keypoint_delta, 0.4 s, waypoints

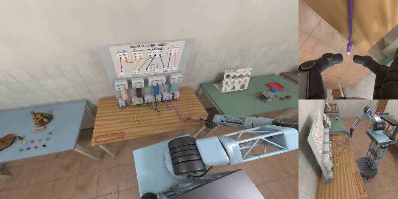R 682 1052 497, 41 89 19, 51 -40 76, 24, tips 0 -25 158, 30 125 157, 0 22 160, -30 125 157. Base. Head -16 50. Camera 1887, 0 77 64, 100 0 0

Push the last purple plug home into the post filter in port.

R495527523516495480523490485t500500499i500500499m500501500r500500500 B500500500
